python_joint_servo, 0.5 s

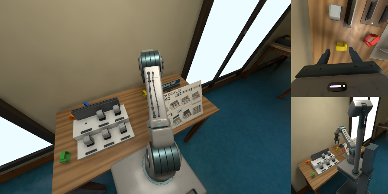R joints 19 52 -7 73 7 56 49, 640 -247 146, 0 0 -100, -97 -23 0, 63. Torso joints 598. Base. Camera -7 113 787, 59 -32 -74, -47 -88 0
arm.servo_j([0.331, 0.903, -0.126, 1.268, 0.123, 0.982, 0.856])
arm.gripper.move(0.063)
torso.move(0.598)
base.move(0.000, 0.000, 0.000)

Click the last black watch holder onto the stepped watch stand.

arm.servo_j([0.458, 1.189, -0.188, 0.777, 0.194, 1.190, 1.033])
